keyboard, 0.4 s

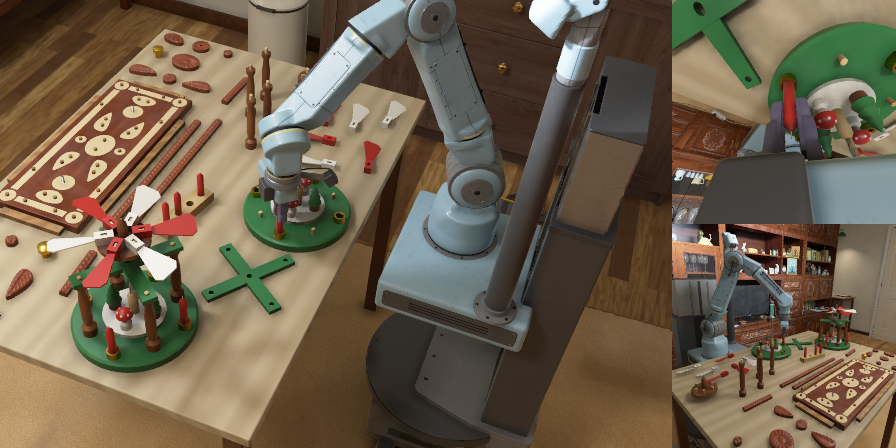R -24 1079 1142, 0 100 0, -41 0 91, 12. Base. Camera 1163, 5 69 72, 100 -8 0

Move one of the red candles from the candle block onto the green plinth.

> f11 x12
